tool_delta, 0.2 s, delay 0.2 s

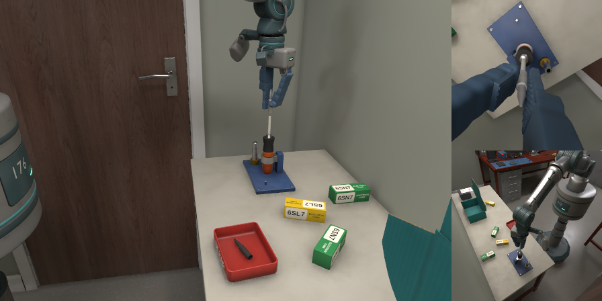R 114 257 849, 0 100 -1, -73 0 68, 11. Camera 478, 0 42 91, 100 1 0

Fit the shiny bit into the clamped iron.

R500501504500500500489
